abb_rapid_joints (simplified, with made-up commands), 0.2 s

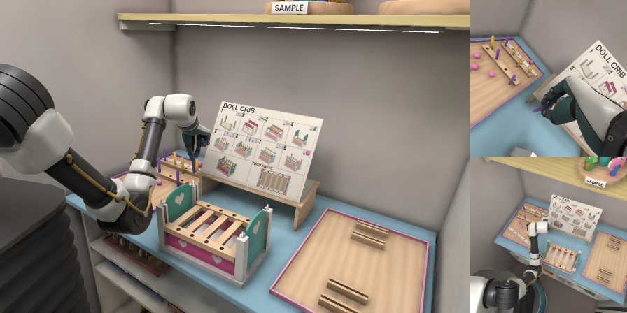R joints 27 11 110 9 -94 6, 538 -281 209, 6 0 -100, 100 -5 6, 3, tips 15 35 125, 24 53 126, 6 54 126, -10 41 60, -21 40 55. Torso joints 351. Base. Camera -323 -604 601, 90 19 -40, 22 -98 3
MoveAbsJ [26.8,10.7,110.2,8.7,-94.3,5.7], v10, fine, tool0;
g_MoveTo 3.3;
Set_thumb [15.1,35.0,124.6];
Set_index [24.3,52.8,125.7];
Set_middle [6.3,53.9,125.8];
Set_ring [-9.6,41.1,60.5];
Set_little [-21.2,40.0,55.1];
Set_torso [351.3];
Set_base [0.0,0.0,0.0];

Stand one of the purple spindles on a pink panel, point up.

MoveAbsJ [20.2,21.2,117.4,13.8,-95.9,16.7], v300, fine, tool0;
g_MoveTo 0.0;
Set_thumb [15.9,41.0,122.7];
Set_index [23.1,50.1,124.8];
Set_middle [6.1,51.3,124.7];
Set_ring [-9.6,41.2,60.2];
Set_little [-20.9,40.0,55.2];
Set_base [-0.1,-0.2,0.0];
